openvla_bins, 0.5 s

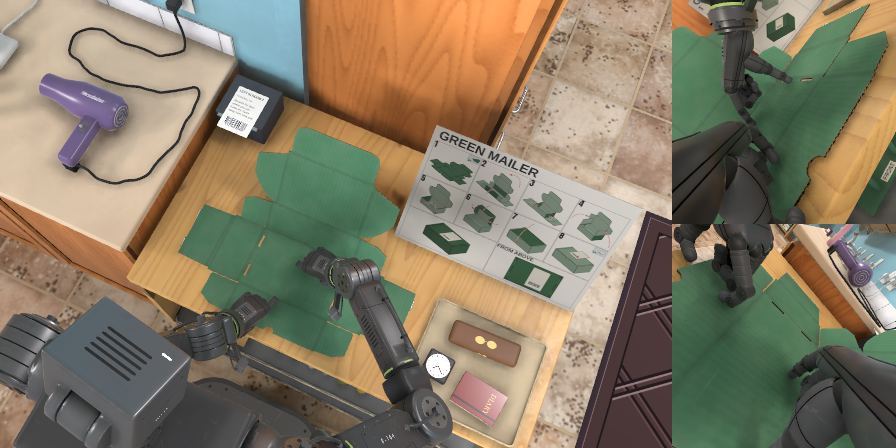R -40 113 1496, 4 26 97, -85 -50 17, 62, tips 12 -12 103, 12 89 103, 5 36 62, -8 34 55, -18 33 50. L -163 202 1471, 2 26 97, -70 70 -17, 30, tips 13 -10 91, 13 -69 91, 5 -37 62, -8 -34 55, -18 -33 50. Base. Camera 2230, 2 -35 -94

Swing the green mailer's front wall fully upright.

128 128 128 128 128 128 148 129 129 128 128 122 130 128 128 128 128 128 128 128 128 128 130 123 129 128 128 128 96 128 128 128 128 128 128 128 128 128 128 128 128 128 128 128 128 128 128
